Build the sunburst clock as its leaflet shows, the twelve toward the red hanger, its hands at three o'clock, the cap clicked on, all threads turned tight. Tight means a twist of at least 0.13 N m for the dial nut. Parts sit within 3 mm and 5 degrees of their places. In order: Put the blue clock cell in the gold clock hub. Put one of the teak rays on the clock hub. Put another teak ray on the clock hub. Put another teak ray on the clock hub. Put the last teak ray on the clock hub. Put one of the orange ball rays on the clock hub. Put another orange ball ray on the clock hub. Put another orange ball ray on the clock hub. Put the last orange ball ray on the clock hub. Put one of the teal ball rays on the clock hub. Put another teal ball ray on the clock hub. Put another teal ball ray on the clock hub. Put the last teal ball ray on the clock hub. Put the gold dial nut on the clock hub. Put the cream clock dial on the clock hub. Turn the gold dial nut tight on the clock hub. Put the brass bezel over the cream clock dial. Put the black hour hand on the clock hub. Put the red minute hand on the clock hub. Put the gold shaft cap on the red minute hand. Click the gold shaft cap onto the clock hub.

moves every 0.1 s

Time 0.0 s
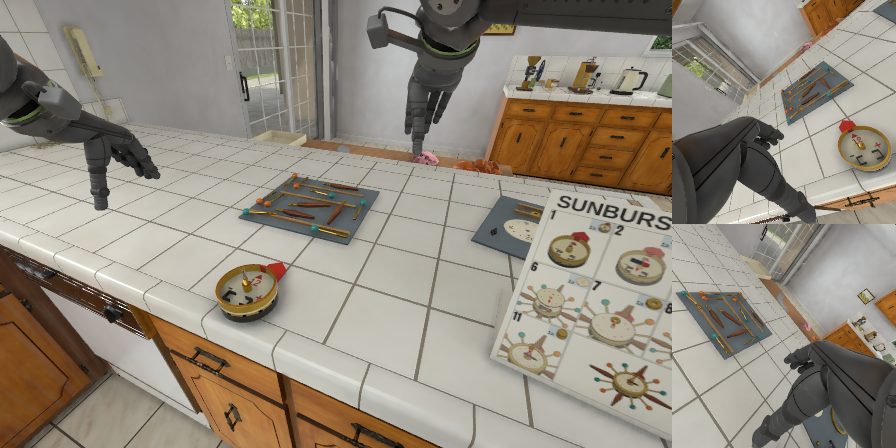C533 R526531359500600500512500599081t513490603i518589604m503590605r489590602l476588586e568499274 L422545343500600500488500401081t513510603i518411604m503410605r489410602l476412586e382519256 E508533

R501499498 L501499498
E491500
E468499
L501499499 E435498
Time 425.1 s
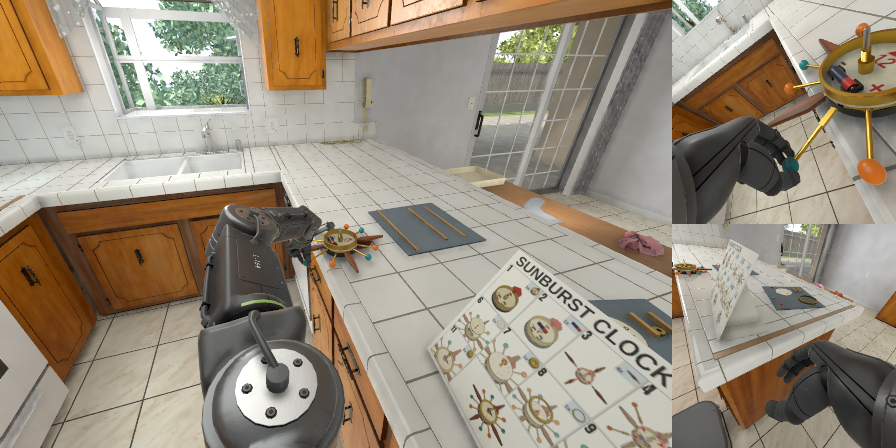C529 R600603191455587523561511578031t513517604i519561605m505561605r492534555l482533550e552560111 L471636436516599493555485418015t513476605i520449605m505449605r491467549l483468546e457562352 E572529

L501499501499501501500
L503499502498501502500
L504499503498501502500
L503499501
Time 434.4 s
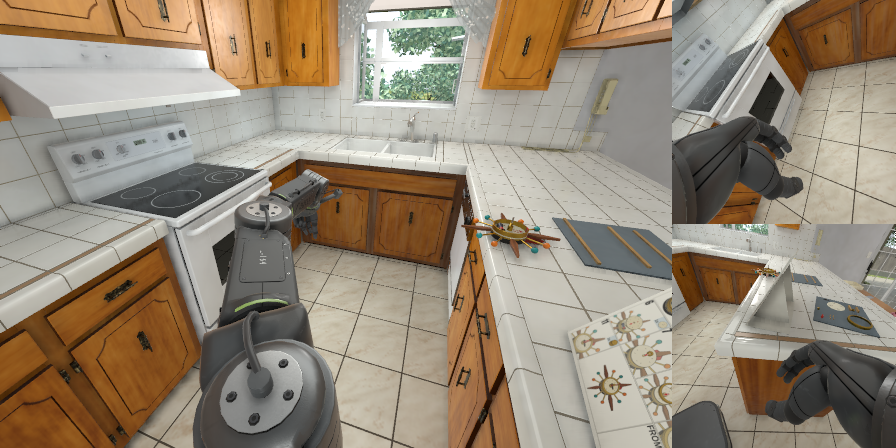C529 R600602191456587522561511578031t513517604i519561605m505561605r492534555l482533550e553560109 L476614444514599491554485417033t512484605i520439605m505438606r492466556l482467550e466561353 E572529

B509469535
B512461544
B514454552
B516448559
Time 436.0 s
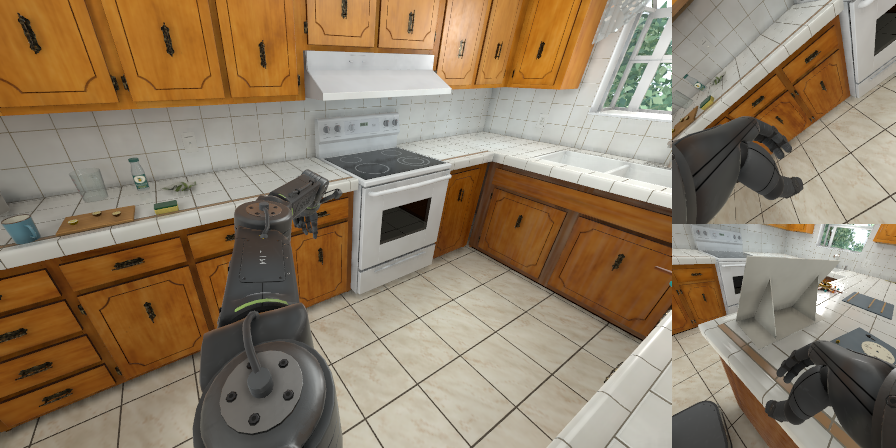C529 R600603191455586523561511578031t513517604i519561605m505561605r492534555l482533550e555560111 L476613444514599492554485417033t512484605i520439605m505438606r492466556l482467550e464561353 E572529

B507476527
B504485517
B502493508
B502494503
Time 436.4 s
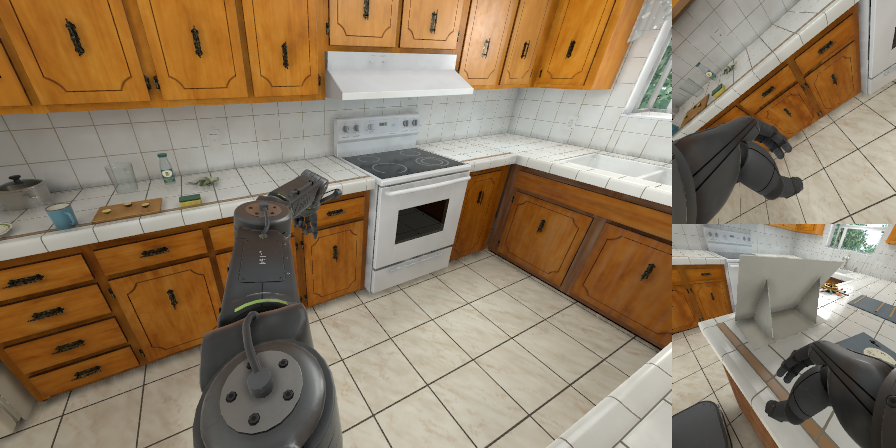C528 R600603191455586523561511578031t513517604i519561605m505561605r492534555l482533550e552560112 L475613445514599492554486417033t512484605i520439605m505438606r492466556l482467550e464561355 E572529

B503487502
B506477505
B508467508
B511458510
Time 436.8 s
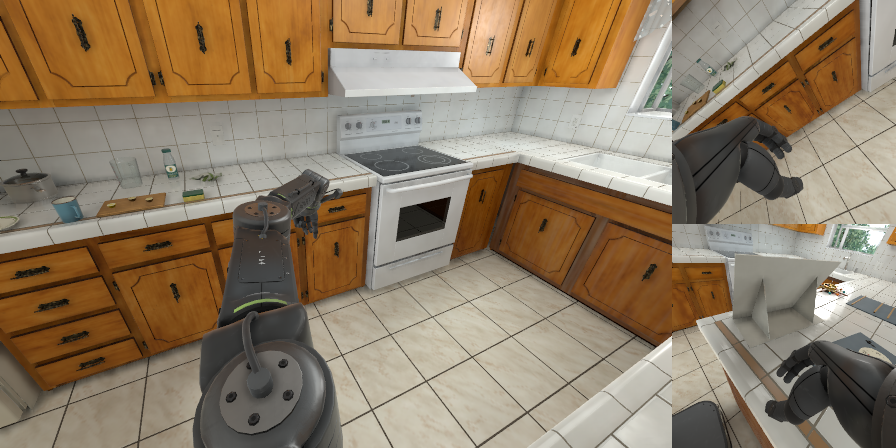C529 R601602190456587522561511578031t513517604i519561605m505561605r492534555l482533550e553560109 L476614443514599491554485417033t512484605i520439605m505438606r492466556l482467550e466561352 E572529

B513451511
B515445513
B516440514
B517437515
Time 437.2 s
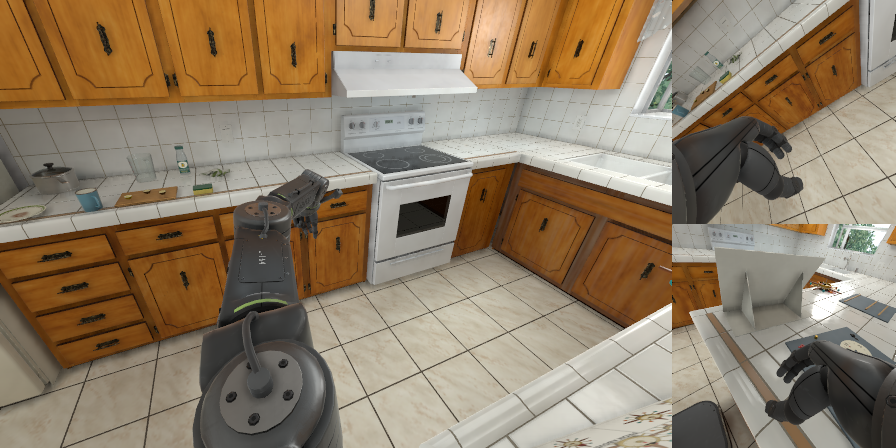C529 R600603191455587523562511578031t513517604i519561605m505561605r492534555l482533550e553560110 L476614444514599491554485417033t512484605i520439605m505438606r492466556l482467550e465561354 E572529

B517435515
B518434515
B518436515
B517439515
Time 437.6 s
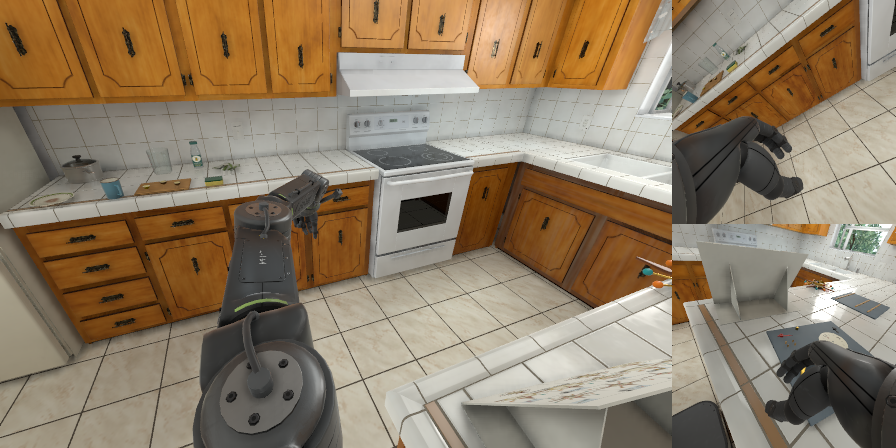C529 R600603191455587523562511578031t513517604i519561605m505561605r492534555l482533550e552560112 L476613444514599491554485417033t512484605i520439605m505438606r492466556l482467550e465561355 E572529

B515443514
B513448512
B512455510
B510463508
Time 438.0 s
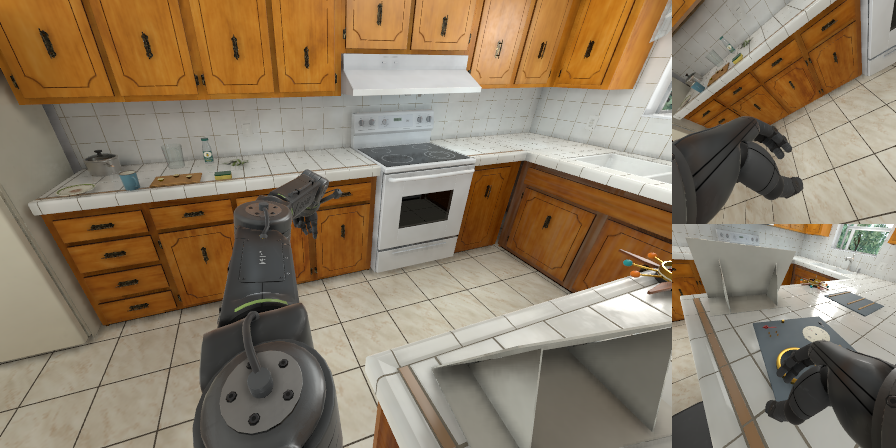C529 R600603191455586523561511578031t513517604i519561605m505561605r492534555l482533550e552560112 L475613444514599492554486417033t512484605i520439605m505438606r492466556l482467550e465561355 E572529

B507472507
B504482505
B502492502
hold
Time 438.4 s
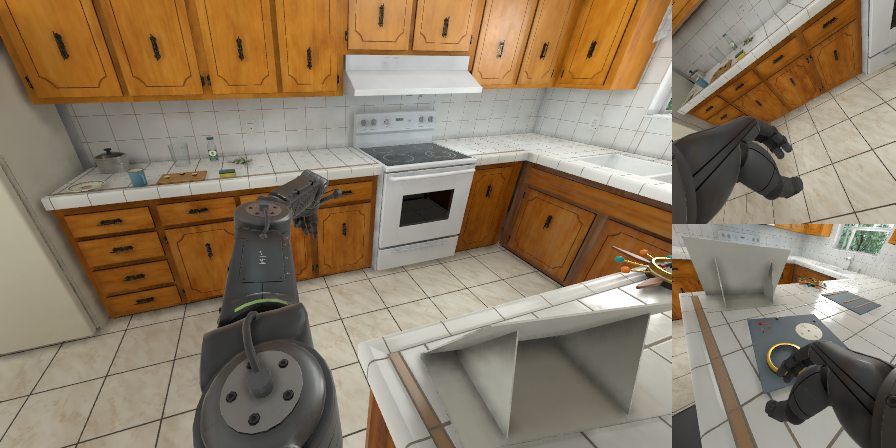C528 R600603191455586523561511578031t513517604i519561605m505561605r492534555l482533550e551560112 L475613445513599492554486417033t512484605i520439605m505438606r492466556l482467550e464561356 E572529

hold
hold
hold
hold
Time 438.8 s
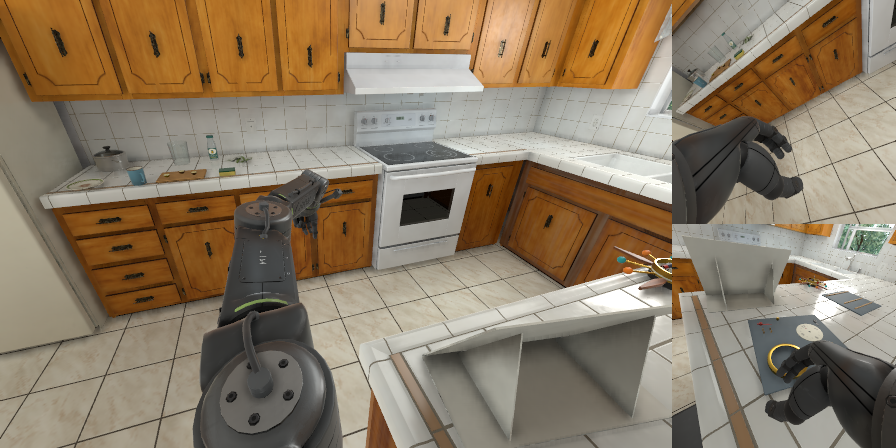C529 R600603191455587523561511578031t513517604i519561605m505561605r492534555l482533550e553560111 L476614444514599491554485417033t512484605i520439605m505438606r492466556l482467550e465561354 E572529

hold
hold
hold
E496500
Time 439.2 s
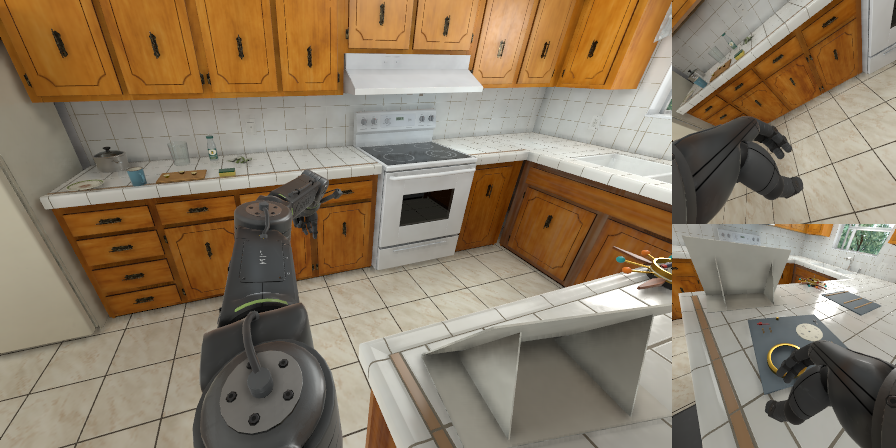C529 R600603191455587523561511578031t513517604i519561605m505561605r492534555l482533550e552560111 L476613444514599491554485417033t512484605i520439605m505438606r492466556l482467550e465561354 E572529

E481501
E455504
E424506
E394509
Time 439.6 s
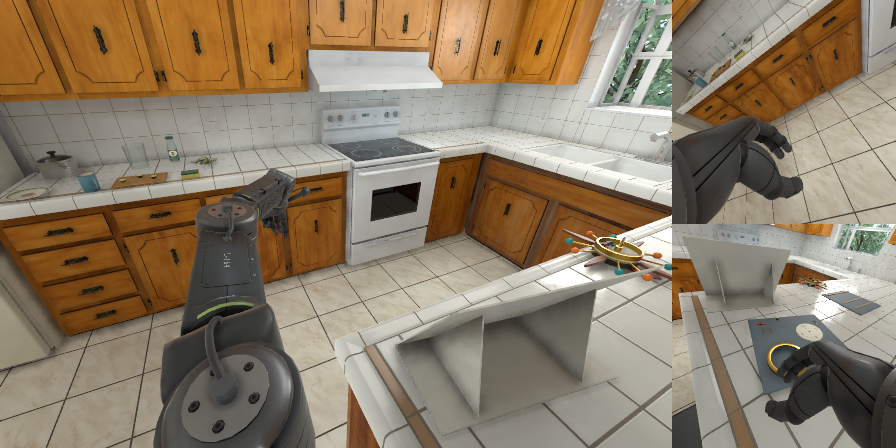C529 R605602207452587515549511587031t513517604i519561605m505561605r492534555l482533550e570560121 L442613438515599494566485427033t512484605i520439605m505438606r492466556l482467550e446561348 E563529

E370511
E352513
E342513
E340513
